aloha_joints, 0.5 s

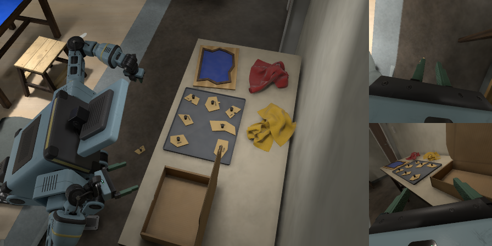R joints 64 89 41 144 90 -61 -139, 456 -272 931, 89 41 -21, 42 -90 5, 110. L joints 79 104 -30 126 -94 87 100, 437 509 627, 9 25 -96, 94 -34 0, 27. Torso joints 53. Base. Camera 680 -918 2180, 1 58 -82, 100 -6 -3
[1.386, 1.816, -0.527, 2.205, -1.641, 1.527, 1.739, 0.25, 1.119, 1.557, 0.720, 2.513, 1.577, -1.060, -2.423, 1.00, 0.053, 0.000, 0.000, 0.000]

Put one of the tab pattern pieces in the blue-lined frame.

[1.226, 1.796, -0.855, 2.351, -2.019, 1.143, 1.757, 0.25, 1.118, 1.556, 0.719, 2.513, 1.576, -1.059, -2.423, 1.00, 0.053, 0.000, 0.000, 0.000]
